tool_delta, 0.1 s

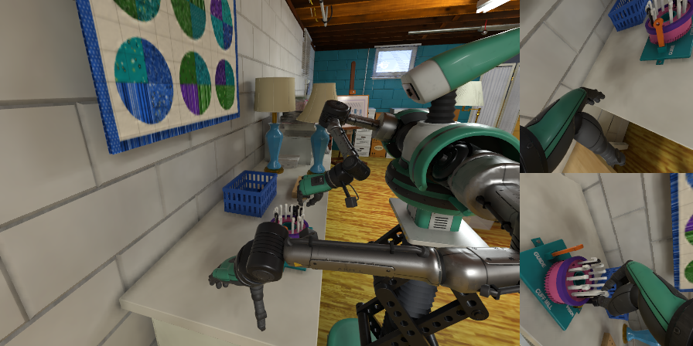R 151 373 729, -8 84 53, -99 -12 5, 1, tips 15 35 124, 16 56 126, 7 45 63, -10 43 55, -22 42 51. L -36 412 371, -1 100 -1, 56 -1 -83, 96, tips 15 17 120, 21 -111 122, 4 -112 123, -12 -112 118, -28 -109 99. Base. Camera 548, 0 34 94, 100 1 0

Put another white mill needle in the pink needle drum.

R500500500500500500499t501512496i502487496m500499500r500500500l501500500 L500500500t500500500m501500500r500500500l500500500 B500500500
